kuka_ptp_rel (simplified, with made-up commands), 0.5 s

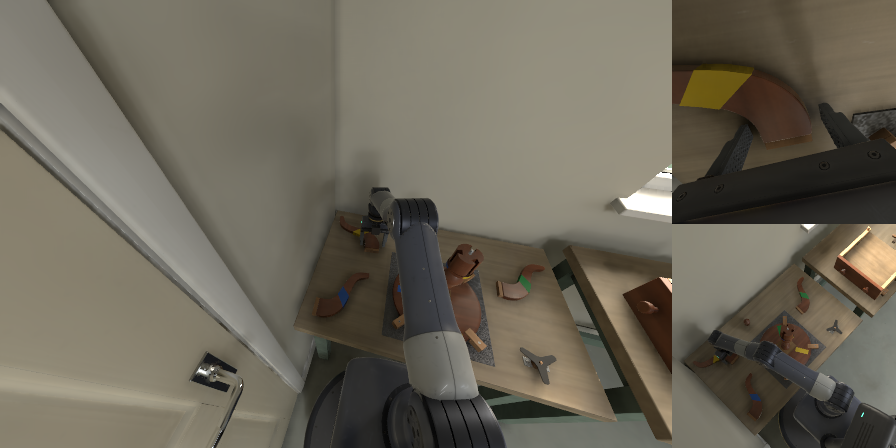R joints -17 78 38 2 75 7, 626 176 21, -21 -3 -98, 16 -99 0, 83. Torso joints 461. Base. Camera 18 175 785, 65 17 -74, 26 -97 0

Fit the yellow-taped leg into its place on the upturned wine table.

PTP_REL {A1 0.05, A2 0.56, A3 -0.20, A4 -0.05, A5 -0.24, A6 -0.05}
GRIP(43.0)
